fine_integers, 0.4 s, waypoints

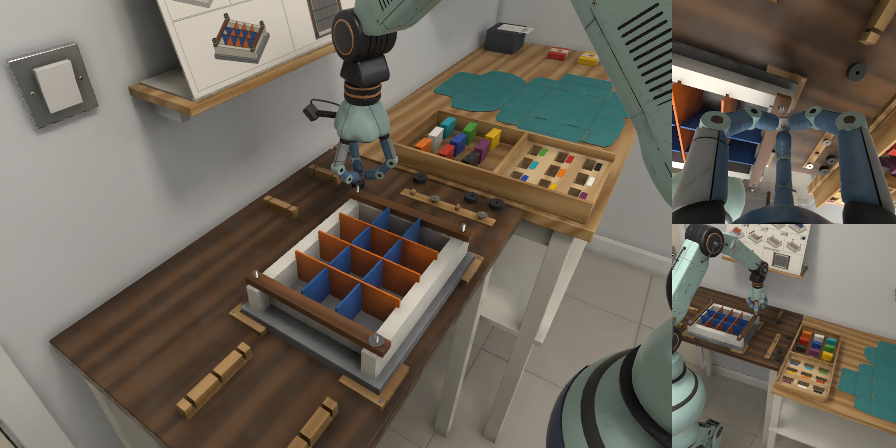R 491 -174 108, 1 -1 -100, -21 -98 1, 14, tips 0 -15 133, 13 7 133, -13 7 133. Base. Camera 115 436 554, 46 -65 -61, -82 -57 -2
49094,-17402,10833,31140,-3383,165,1355,0,-1508,13266,1253,699,13290,-1312,706,13279,0,0,0

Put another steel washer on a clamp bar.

49317,-16829,9833,31197,-3384,144,0,0,-1302,13062,845,506,13084,-917,501,13076,11,-2,0
